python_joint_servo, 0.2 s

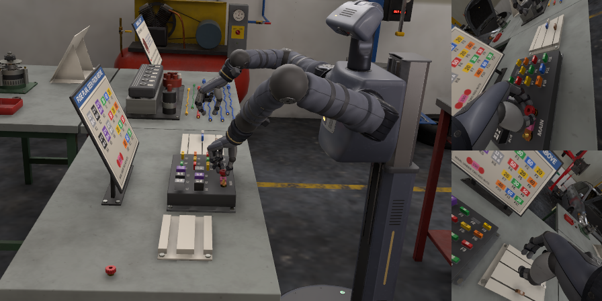R joints 95 78 -85 126 -113 74 -125, 480 -319 983, 0 0 -100, 100 -7 0, 23, tips 14 28 124, 24 66 125, 6 65 125, -10 40 66, -22 39 60. L joints 116 25 -129 119 61 -29 61, 456 6 885, -1 0 -100, -62 79 1, 16, tips 15 -31 124, 24 -62 125, 6 -62 125, -10 -43 56, -22 -42 51. Torso joints 629. Base. Camera 657 1616 1554, -12 -93 -35, -99 11 5
right.servo_j([1.656, 1.367, -1.492, 2.204, -1.977, 1.299, -2.183])
right.gripper.move(0.023)
right.move_thumb(0.014, 0.028, 0.124)
right.move_index(0.024, 0.066, 0.125)
right.move_middle(0.006, 0.065, 0.125)
right.move_ring(-0.010, 0.040, 0.066)
right.move_little(-0.022, 0.039, 0.060)
left.servo_j([2.024, 0.434, -2.256, 2.072, 1.063, -0.501, 1.064])
left.gripper.move(0.016)
left.move_thumb(0.015, -0.031, 0.124)
left.move_index(0.024, -0.062, 0.125)
left.move_middle(0.006, -0.062, 0.125)
left.move_ring(-0.010, -0.043, 0.056)
left.move_little(-0.022, -0.042, 0.051)
torso.move(0.629)
base.move(0.000, 0.000, 0.000)

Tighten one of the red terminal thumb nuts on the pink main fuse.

right.servo_j([1.655, 1.368, -1.492, 2.203, -1.976, 1.298, -2.185])
right.move_thumb(0.015, 0.028, 0.124)
right.move_little(-0.022, 0.039, 0.059)
left.servo_j([2.072, 0.402, -2.320, 2.037, 1.196, -0.370, 0.874])
left.gripper.move(0.002)
left.move_thumb(0.016, -0.048, 0.119)
left.move_index(0.022, -0.054, 0.122)
left.move_middle(0.005, -0.056, 0.121)
left.move_ring(-0.010, -0.043, 0.055)
left.move_little(-0.021, -0.041, 0.051)
